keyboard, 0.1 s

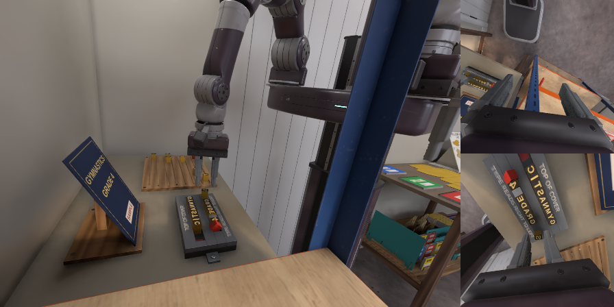R -38 235 490, 1 100 1, -100 1 -8, 28. L 262 56 321, 0 100 0, 60 0 -80, 94. Base. Camera 1166, 3 30 95, 99 -11 0

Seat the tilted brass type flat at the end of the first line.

R> f6 w1 e1
